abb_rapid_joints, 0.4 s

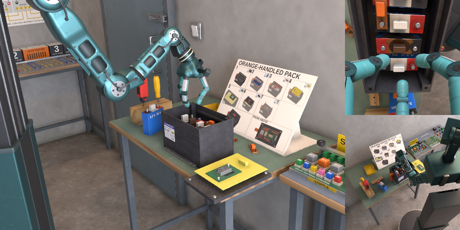R joints -26 22 104 -17 -93 -160, 484 161 195, -6 -3 -100, -100 2 6, 42, tips 0 -29 153, 25 15 152, -25 15 152. Torso joints 822. Base. Camera 292 -1120 630, 9 93 -35, 99 -12 -7
MoveAbsJ [-25.7,21.7,104.4,-17.0,-93.4,-159.9], vmax, fine, tool0;
g_MoveTo 41.9;
Set_thumb [0.0,-29.4,152.5];
Set_index [25.2,14.6,152.2];
Set_middle [-25.3,14.6,152.2];
Set_torso [822.1];
Set_base [0.0,0.0,0.0];

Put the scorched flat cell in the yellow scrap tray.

MoveAbsJ [-25.7,21.4,105.2,-17.0,-93.6,-160.0], vmax, fine, tool0;
g_MoveTo 42.2;
Set_thumb [0.0,-29.6,152.6];
Set_index [25.2,14.7,152.2];
Set_middle [-25.6,14.3,152.9];
Set_base [0.2,0.0,0.0];
